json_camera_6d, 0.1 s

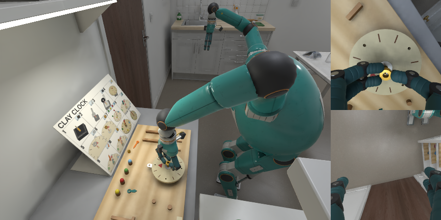R 322 -483 1249, 3 79 61, -37 57 -73, 126, tips 0 -75 146, 12 74 147, -12 74 147. L 13 218 678, 3 80 60, 59 48 -66, 11, tips 0 16 129, 12 -11 131, -12 -13 131. Base. Camera 645, -3 -79 -61
{"right": {"position": [0.322, -0.483, 1.249], "rotation": [0.931, 0.203, -0.305, -0.365, 0.572, -0.734], "gripper": 0.126, "thumb": [0.000, -0.075, 0.146], "index": [0.012, 0.074, 0.147], "middle": [-0.012, 0.074, 0.147]}, "left": {"position": [0.013, 0.218, 0.678], "rotation": [0.810, -0.372, 0.453, 0.586, 0.476, -0.656], "gripper": 0.011, "thumb": [0.000, 0.016, 0.129], "index": [0.012, -0.011, 0.131], "middle": [-0.012, -0.013, 0.131]}, "base": [0.000, 0.000, 0.000]}

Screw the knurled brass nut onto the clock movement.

{"right": {"position": [0.322, -0.483, 1.249], "rotation": [0.930, 0.203, -0.305, -0.366, 0.572, -0.734], "gripper": 0.126, "thumb": [0.000, -0.075, 0.146], "index": [0.012, 0.074, 0.147], "middle": [-0.012, 0.074, 0.147]}, "left": {"position": [0.013, 0.225, 0.683], "rotation": [0.811, -0.370, 0.453, 0.584, 0.477, -0.656], "gripper": 0.000, "thumb": [0.000, 0.010, 0.126], "index": [0.012, -0.006, 0.128], "middle": [-0.012, -0.007, 0.128]}, "base": [0.000, 0.000, 0.000]}
